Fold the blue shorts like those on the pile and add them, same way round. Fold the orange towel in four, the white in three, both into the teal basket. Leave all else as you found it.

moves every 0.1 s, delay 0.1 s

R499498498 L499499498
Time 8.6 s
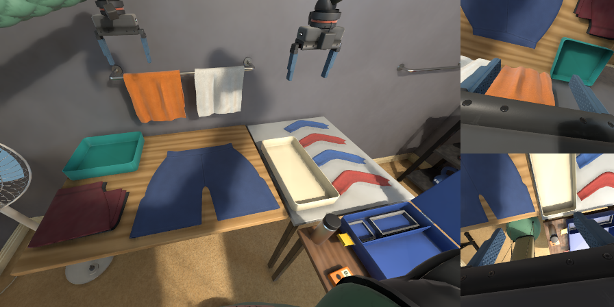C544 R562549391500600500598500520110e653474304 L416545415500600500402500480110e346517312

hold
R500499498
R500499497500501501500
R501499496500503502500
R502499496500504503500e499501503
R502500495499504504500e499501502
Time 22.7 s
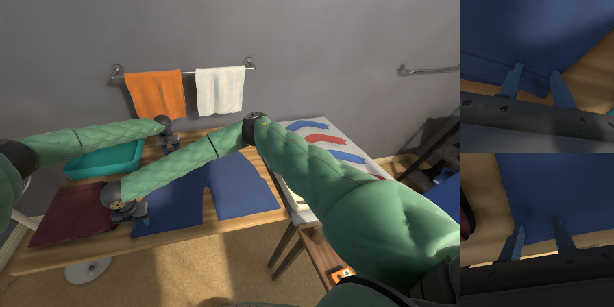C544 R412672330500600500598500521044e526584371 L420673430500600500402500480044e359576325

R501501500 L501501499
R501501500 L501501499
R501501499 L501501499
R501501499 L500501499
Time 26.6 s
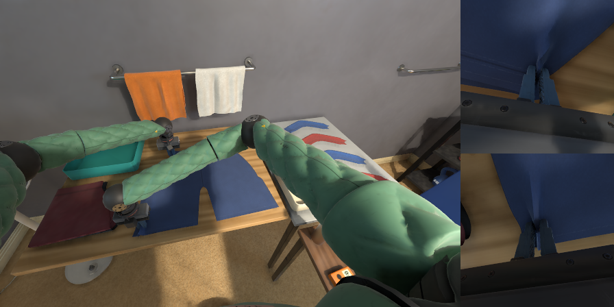C544 R411676330500600500598500520007e525587371 L419675430500600500402500480009e360578326

R500502498499500500497
hold
R501501498
L501501499500500500497
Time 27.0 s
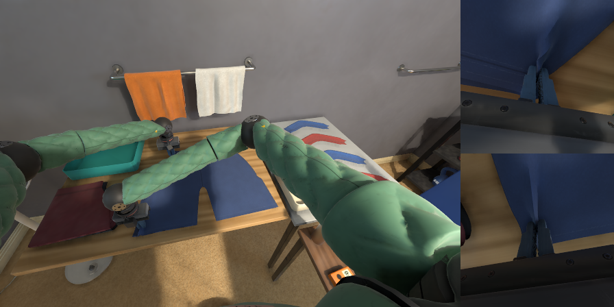C544 R411676330500600500598500520005e525587371 L419675430500600500402500480006e360578326

L501501499500500500504
R501501498500500500504 L500501500500500500504
hold
hold
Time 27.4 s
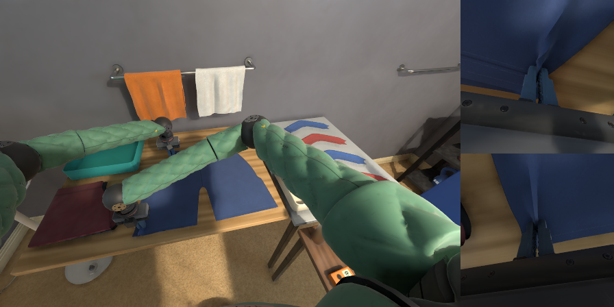C544 R411676330500600500598500520005e525587371 L420675430501600499402500480006e360578326

L501501499501500501500
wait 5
R501502498
hold
hold
R501499499 L501500500
R502496499 L501498500
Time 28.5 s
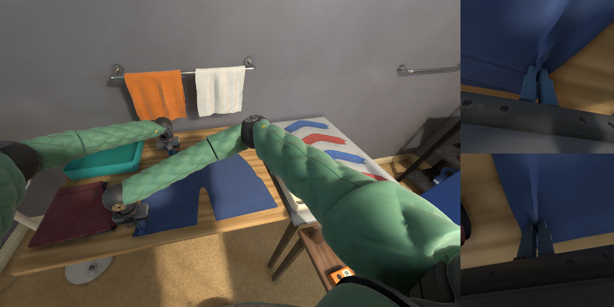C544 R411676330500600500598500520005e525587371 L420675430500600500402500480006e360578326

R504490499 L502495500
R505482499 L503491500
R507476500 L504486500
R509472500e507486505 L505482500
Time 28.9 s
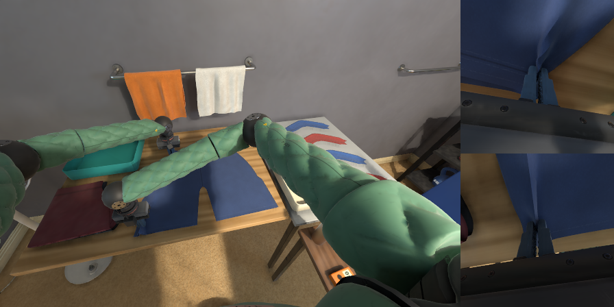C544 R413671330500600500598500520005e528583372 L421673430500600500402500480005e360576326

R511468501e510484506 L507481500
R513466501e514484507 L508481501
R515467502499500501500e517485507 L509481501500499501500
R516467503 L510480502500499502500
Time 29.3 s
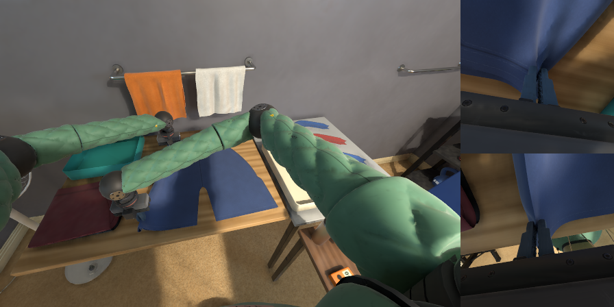C544 R418657331499600500598501520005e534575375 L423665430500600500402500480005e360572327

R518468503499500502500 L511480502499500502500
R519469503499501503500 L511481501499500503500
R520471503 L512483501500500503500
R521472503500500502500 L513483502500500503500
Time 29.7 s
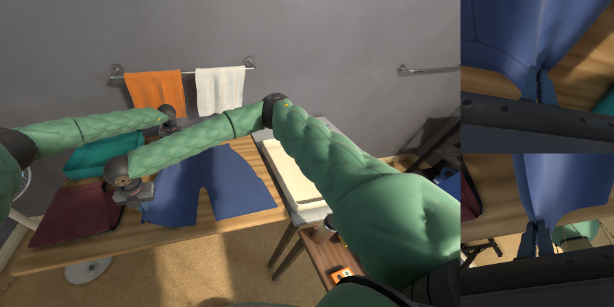C544 R425643333496600499598505519005e544568378 L427657431496600499402496480005e362568329

R523473504500500503500e529488504 L513484502499500503500
R526474505499500503500e535488504 L515484503499500504500
R527476504499500503500 L516485503499500505500
R528477505499500504500 L516486503499500505500
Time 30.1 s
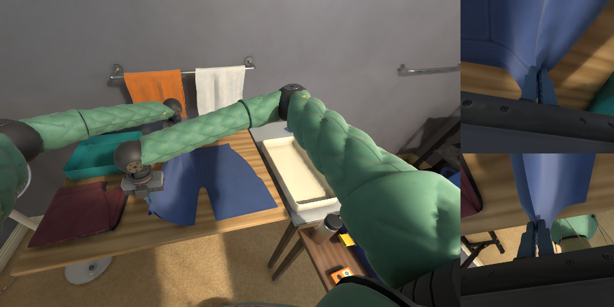C544 R435632335491600498598509520005e559562380 L433651433491600498403491480005e368564334

R528479505499500504500 L516488502499500505500
R529481505499500504500 L517488502500500505500
R530484505498500504500 L517489503500500505500
R532485506498500505500e548498494 L518491503499500505500
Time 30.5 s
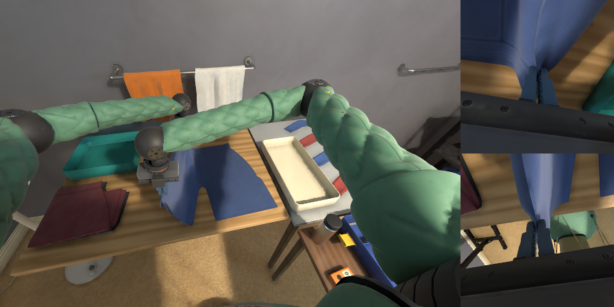C544 R447624337485599497597516520005e576560379 L440646434484599497403483480005e374561338

R533488506499500505500 L519493503499500505500
R533491506499500504500 L519494503499500505500
R533492506499500504500 L519494503499500505500
R533493506499500505500 L519495503499500505500
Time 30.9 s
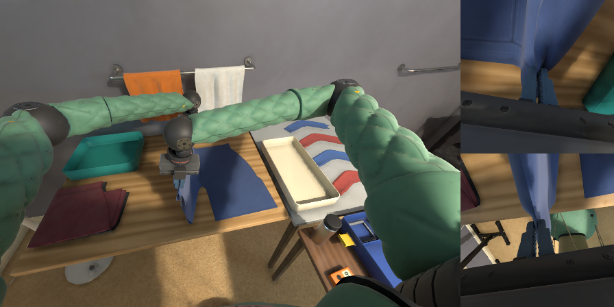C544 R462619340478597495595523519005e597559374 L447644436476597495405476480005e384559343

R532495505499500505500 L518496503499501505500
R533497506499500504500e549503482 L519497503499501505500
R532500506499500504500 L518498503500500505500
R532502506499500504500 L518500503500500505500
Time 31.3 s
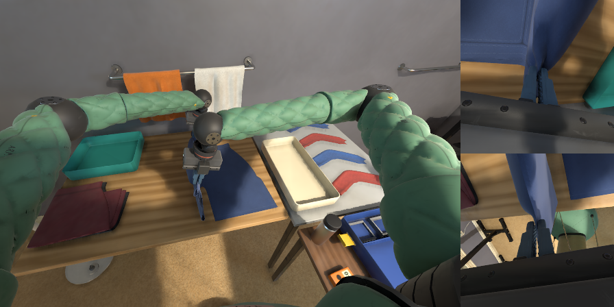C544 R476618344471595494593530519005e618560366 L456643437469595493407468481005e394558347

R532504505499500504500 L517501503499500505500
R532506505499500504500 L517503503499500505500
R531507505499500504500 L517504503500500505500
R531508506499500505500e540505470 L517504503500500505500
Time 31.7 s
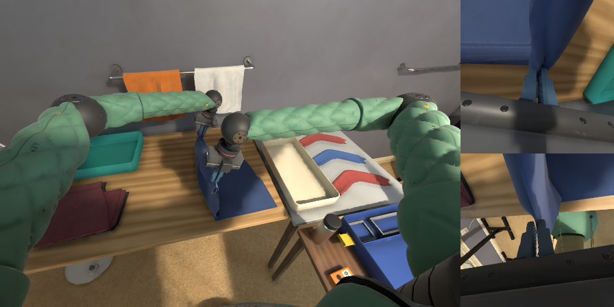C544 R490620346464593492591536519005e637564354 L464644439462592492410461482005e405559351

R530511505499500505500 L516504503499500505500
R528513505499500504500 L515506502499500505500
R528516505499500504500 L516509502499501505500
R527517505499500504500 L515510502500501505500
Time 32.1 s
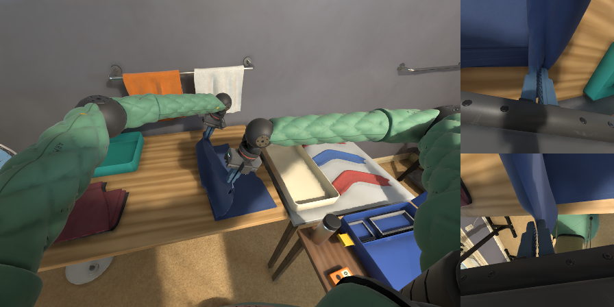C544 R504626350458590491588543518005e653566340 L471648441455589490413454482005e417562354

R526519504499500504500 L514510502500500505500
R525521504499501504500 L513510502499500505500
R524523504499501505500 L513511502499500505500
R522523503499500505500e516503478 L512512502500500505500
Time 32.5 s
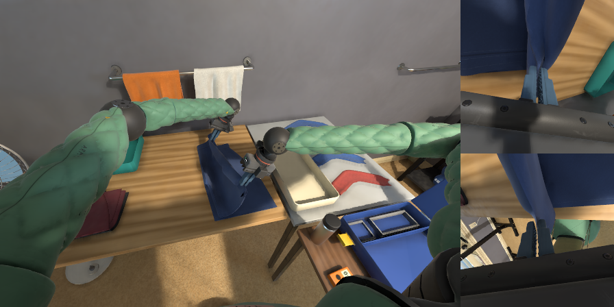C544 R515636352452587490585549517005e663569328 L477653442449585489417447483005e429566355

R521525503499500504500 L512514501500501505500
R519526503499500504500 L510515501499501505500
R517527502499500504500 L509514501499500505500
R516528503500500504500 L508514500500500505500
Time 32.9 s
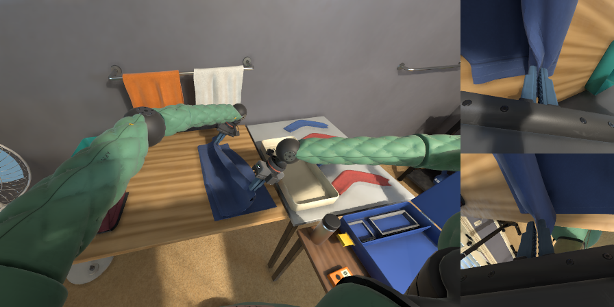C544 R524648354446583488582555516005e669571319 L482660444443581487421441484005e442573354

R515530502 L506514500
R514530501 L504514500500501501500
R511529501 L503513499
R509526501e497507502 L502510499
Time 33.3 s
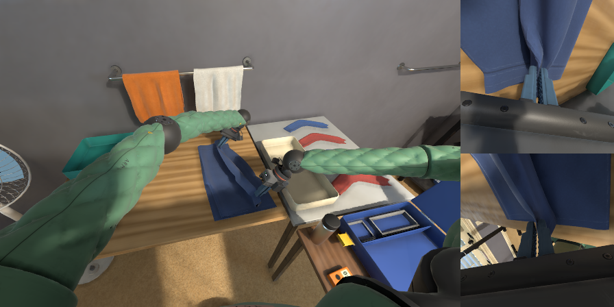C544 R531661355443582489580558516005e671574315 L485667444440579487423438484005e450578353

R507521500e497505503 L501509498
R505516499 L500506498
R502511498 L499503498
R501506499 L499501498
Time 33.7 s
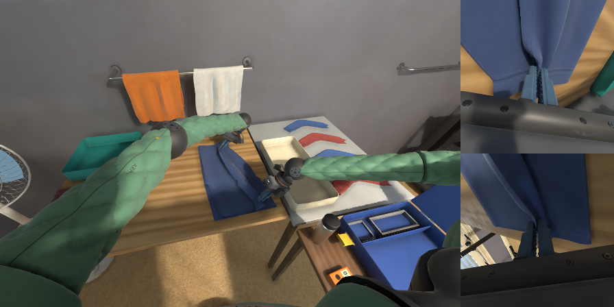C544 R534671356443582489580558516005e671576315 L486671444440579487423438484005e453581352

R500502499
R499499498499500500500
hold
hold
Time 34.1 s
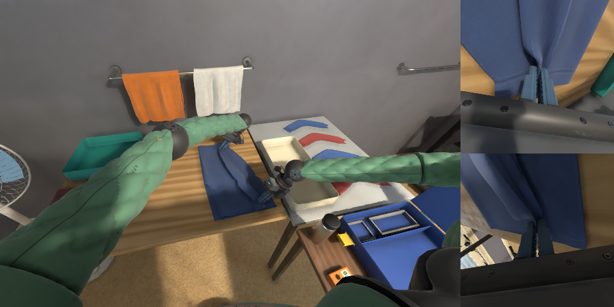C544 R534672356443581488580558516005e670576315 L486672444440579487423438484005e453581352

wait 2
R498497498500500500539 L498497498501500500539
R498496498
R498494498 L498496498
R499493499 L500495498
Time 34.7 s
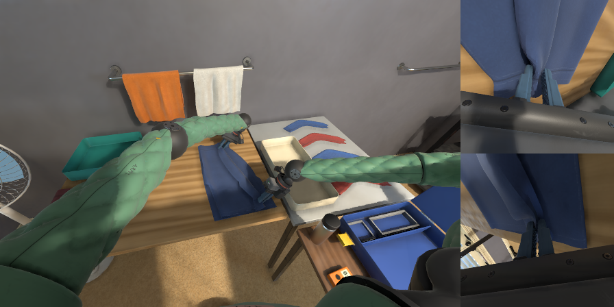C544 R534671356443581488580558516019e671576315 L486671445440579488423438484037e453581352

R500494500 L501495498
R501494500 L501495498
R502494499 L502494498
R503494499 L503495498
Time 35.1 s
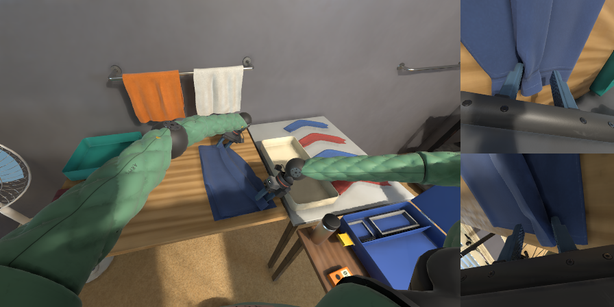C544 R535669356443581488580558516044e672575314 L487670445439579488423438484044e453580352

R505494500500500498500 L505495498500500499500
R507494501501500497500 L508494499500500497500
R512491501501500496500 L513491501501500495500
R517487502502499493500 L516488501502500493500
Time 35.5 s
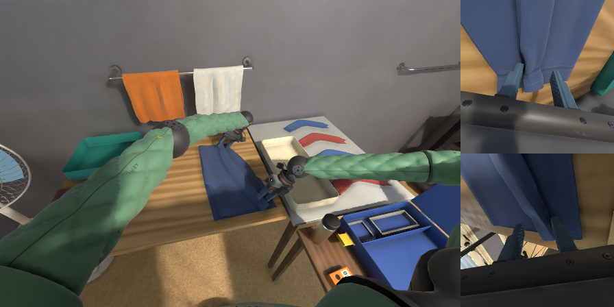C544 R538667357446583489582556516044e673573312 L490668445442580488421441484044e455579352

R514483502503499490500 L514483500503501489500
R508479502503500488500 L508479498503501487500
R502478503502500486500 L502478495503500486500
R499477505503500485500 L500478490503499485500
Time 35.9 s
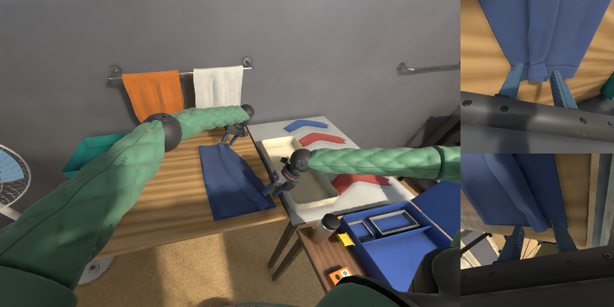C544 R543660358459591492589542518044e673569313 L496661446455589492413455483044e441572355

R497478506503500486500e488494522 L499477486503500486500
R497480506502500488500 L499478484502500488500
R498481507502500490500 L498480484502500489500
R498483507502500491500 L497481484502500490500
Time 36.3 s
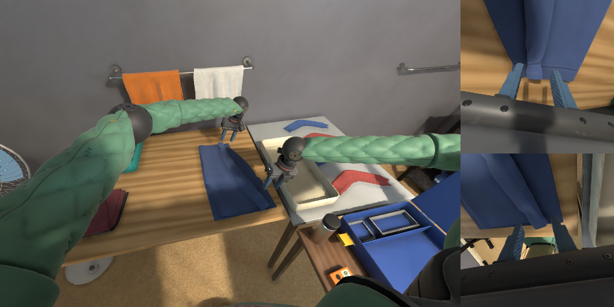C544 R543651362477597495595523519044e669566321 L496651440474596496406473481044e422566354

R497487505502500493500 L497486487501500493500
R498492502501500495500 L497490491500500496500
R500495500
L499498498500499499500
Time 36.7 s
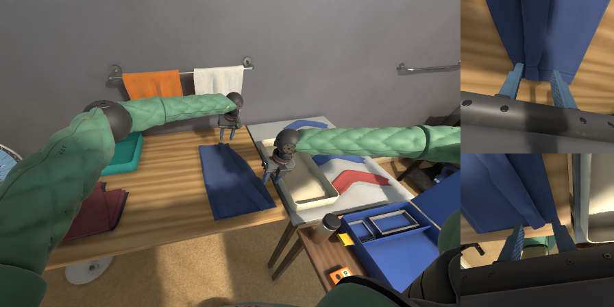C544 R543646364487599497597514520044e667565324 L495646436482598497403482481044e413564353

R499499499
hold
hold
hold
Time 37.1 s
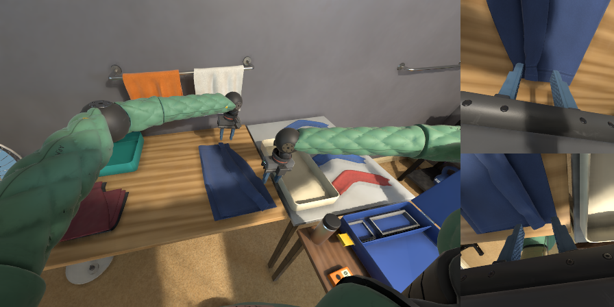C544 R543646364486599497597514520044e666565325 L495646436483598497404483480044e413565353

R498498498 L498498498
L497498498
hold
hold
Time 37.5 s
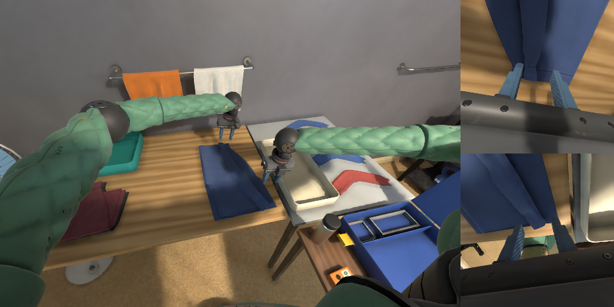C544 R543646364487599497597514520044e666566325 L495646436483598497404483480044e412564353

hold
R497499499500498500540 L499499498500499500540
R495499499501496499540 L498499497500496499540
R492499499501493499540 L496499495501493499540
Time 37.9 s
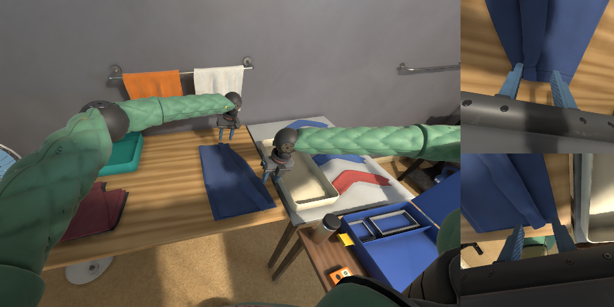C544 R542646364487599497596513523057e665566326 L494646436483599497404483478061e412565353

R490499499501489499540 L494498494501489498540
R488499499501486499531 L492499493501486498527
R486500499502485498500 L492500492502485498500
R486501499502485498500e484501518 L494501492502485498500
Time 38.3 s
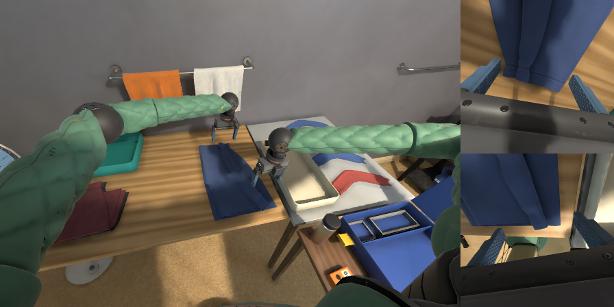C544 R537647364489599497590511541110e661567331 L492647433487599496410486459110e407566351

R486501499501484498500 L493501493502484498500
R487502500502484498500 L493501493502484498500
R486503500502484498500 L494502493502484498500
R487502500502484499500 L494502492502484497500
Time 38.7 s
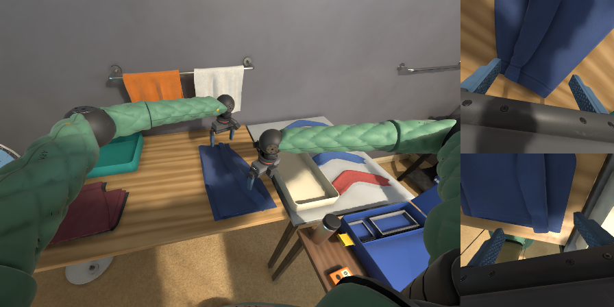C544 R531649364493600497578507563110e655568338 L490649430491599496422490438110e401568349

R487502499501485499500 L494502492502485497500
R488503499501485498500 L494503493501485498500
R488504500502484498500 L495504494501484498500
R489504501502484498500e484501514 L496504494502484498500
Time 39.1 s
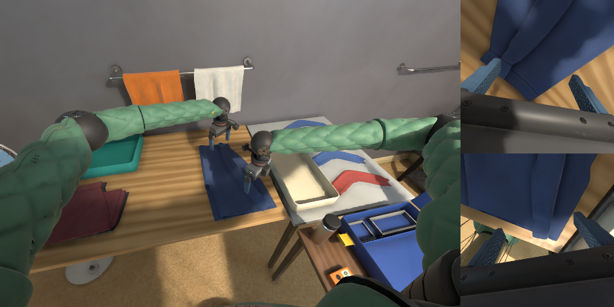C544 R526650365496600497561504579110e649569344 L487651428495600497439494421110e396570347

R489504500502484498500e484500514 L496504493502485498500
R489504500502485499500e485501512 L495504493502485498500
R489504500501485499500 L496504494502484498500
R490505500501484498500 L497504494501484498500
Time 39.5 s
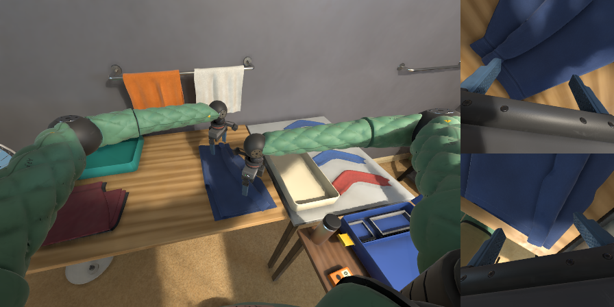C544 R522653365499600499539501592110e643569349 L486653425499600499460499408110e391572345

R491506500501484499500 L497505494501485498500
R491506501501484500500 L497506494501484499500
R491507501501484500500 L498507494500484500500
R491508500500485500500 L498508495500485500500
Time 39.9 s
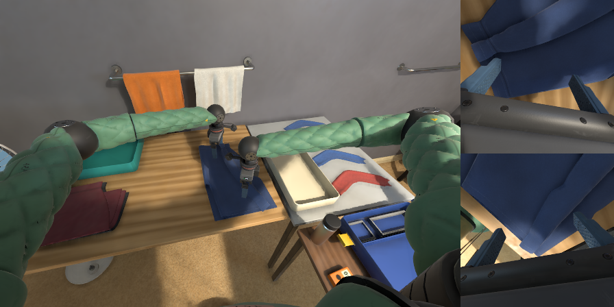C544 R518657366500600500516500599110e639570352 L485657423500600499484500401110e389575344

R491509500500484500500 L497509495500484500500
R492510501500484500500 L497510495500484500500
R492511501500484500500e487503508 L498511495500484500500
R492512501501484500500e487503508 L498512495500484500500
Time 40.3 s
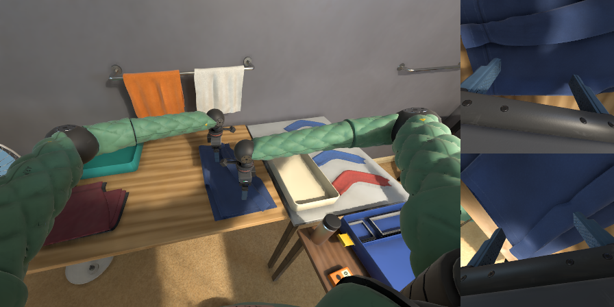C544 R515662367500600500491500600110e635571355 L484662422500600499509499400110e388579343

R493512501501484500500e488505507 L498512495500484500500
R493514500500484500500e487506507 L498513495501484500500
R493514501500485500500 L499514495501485500500
R494512501500486500500 L499512496500486500500
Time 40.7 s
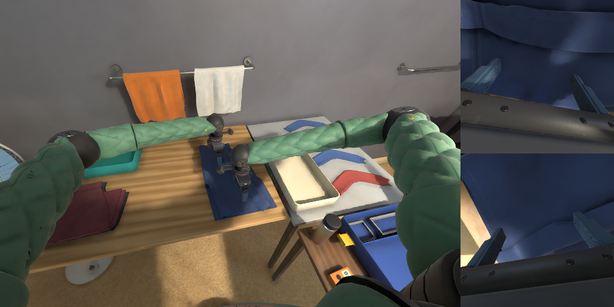C544 R512668368500600500467500594110e630573357 L484668420500600500532500405110e388583342

R495511501500488500500 L499511496500488500500
R497507500501492500500 L499507497500492500500
R498503499501495500500 L500503498500495500500
L500500498
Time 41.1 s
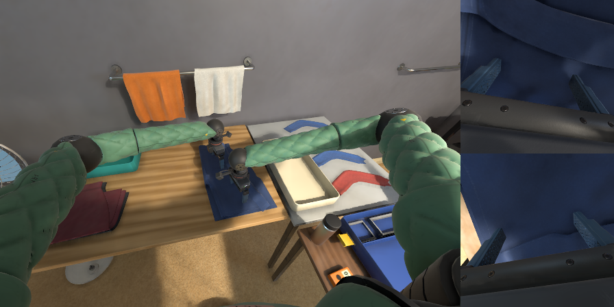C544 R510672368500600500454500589110e628574358 L484672419500600500545500411110e389586341

hold
L499499499500500500500
hold
hold
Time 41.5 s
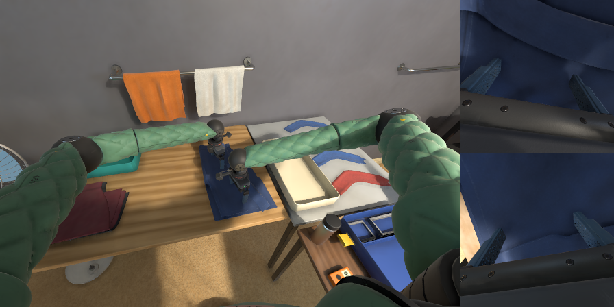C544 R510672369500600500454499589110e628574358 L484672419500600500546500411110e389586341

R501501500 L501499499
R503503501 L503501500
R506503502 L506502502
R508502504499500499500 L509501504
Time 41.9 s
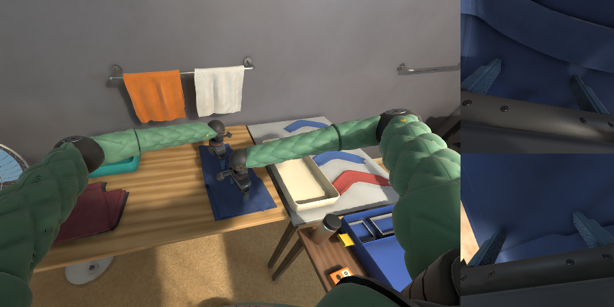C544 R512674369500600500454500589110e630575358 L485673420500600500546500411110e391586342

R510501504 L510500504501499500500
R510500504500500500500 L510499505
R510499505 L510499505
R510499505 L510498504
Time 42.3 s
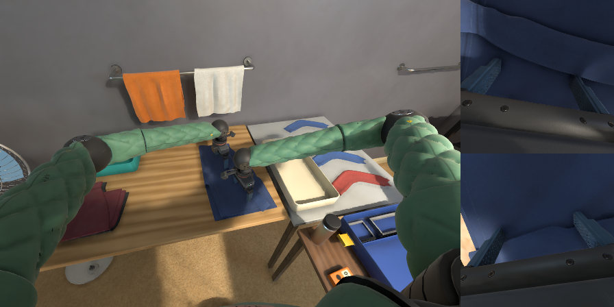C544 R516674372500600500454500589110e633574355 L490674422500600500547500411110e395587343

R510499505 L510498504
R510498504 L511498505
R511498504 L511498505
R511499505 L510498505
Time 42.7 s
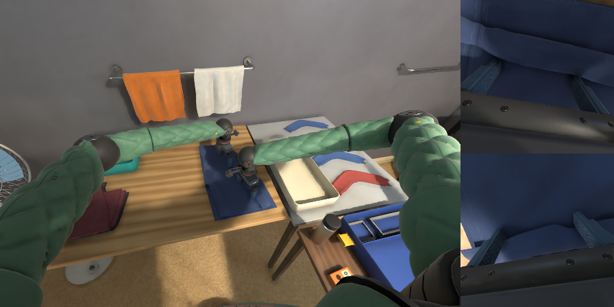C544 R521674374500600500454500589110e637573353 L495674425500600500546500411110e401587345

R510498505e503498498 L510498504
R510498505e502496499 L510498504
R510498505 L510498505
R510498504 L509498505
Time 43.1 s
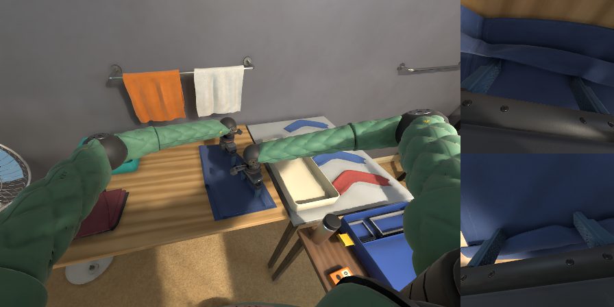C544 R526674377500600500454500589110e640571351 L500674428500600500547500412110e406587347

R508498503 L508498503
R505498502 L505498502
L502498501
hold
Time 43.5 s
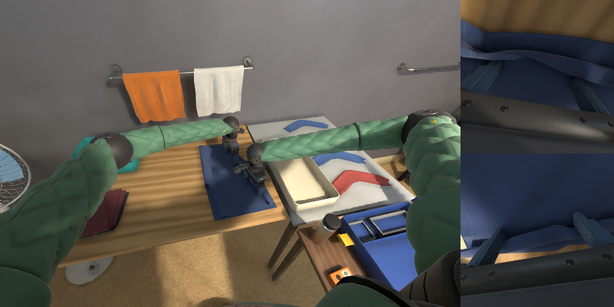C544 R528674378500600500454500589110e641570350 L502674429500600500547500412110e409588347

R500499499
R500499499
hold
hold
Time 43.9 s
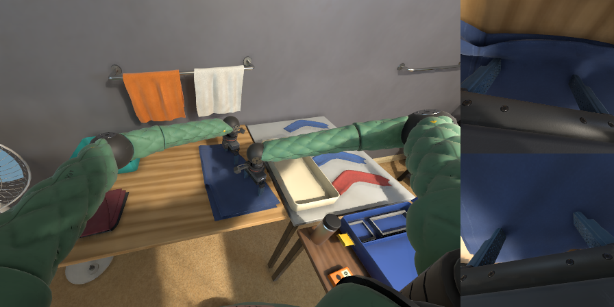C544 R529674378500600500454500589110e641570350 L502674429500600500547500412110e409588347

hold
R499498499 L497497500
R499496499 L494497502
R499494499 L490497505
R499492500 L489497508500501500500
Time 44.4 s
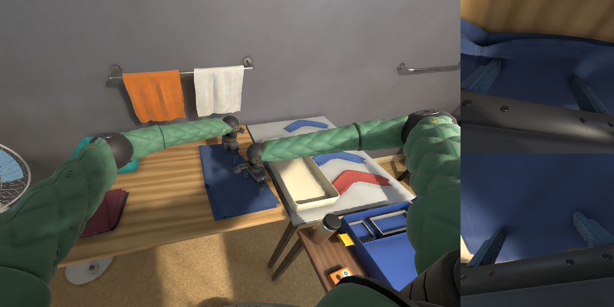C544 R529673378500600500454500589110e642570350 L501673430500600500546500411110e408587347

R499491501 L491497510
R500489501501502500500 L494497512
R500487503501504500500 L496498513
R500486505500505500500 L498498512500500500500
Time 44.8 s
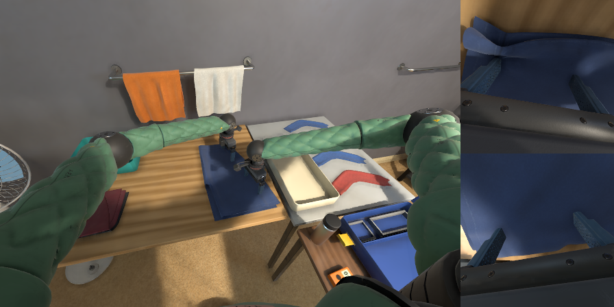C544 R529670379500600500456500590110e643568349 L498673436500600500546500411110e411587348

R499487506500505500500 L502498509
R499489507500505500500 L506498507
R499492507500505500500 L510498505
R499494507500504500500 L513498503
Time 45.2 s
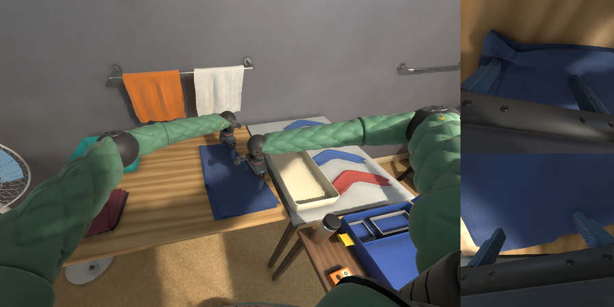C544 R529665383500600500463500593110e643567349 L499673440500600500546500411110e416587349

R499495507500503500500 L513498503
R499495507500504500500 L514498503
R499495506500504500500 L514498503
R499496506500503500500 L513497503
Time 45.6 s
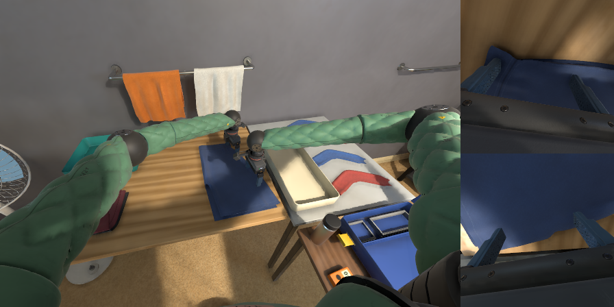C544 R529663386500600500469500595110e642567350 L506673442500600500546500411110e423587350

R499497505 L510497502
R499498503500501500500 L507498501
R499498501
hold
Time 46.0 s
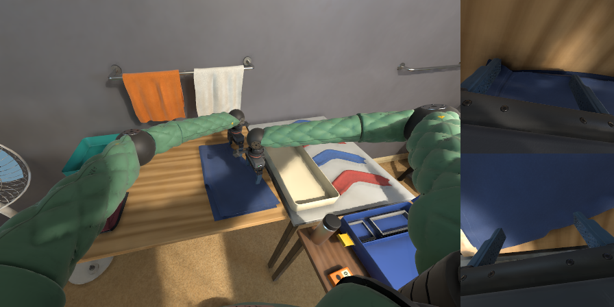C544 R528663388500600500471500596110e641567350 L510673443500600500546500411110e427587350

hold
hold
R500498499501501499494 L500493499500500500494
R500498500e495499504 L500488498
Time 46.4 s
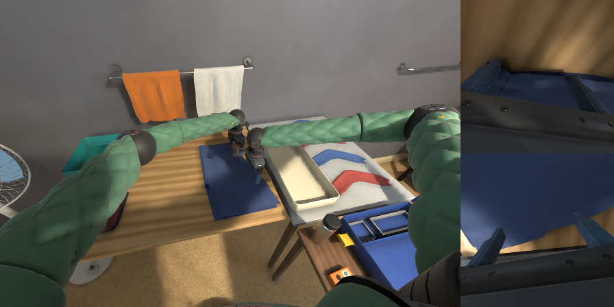C544 R528663389500600500471500596110e641567350 L510672443500600500546500411110e427586351

R500497501500501500500 L499480497
R499496503500502500500 L496474495500500500494
R499497504501502500494 L488473489500502500500
R499498504501502500500 L478478482500505500494
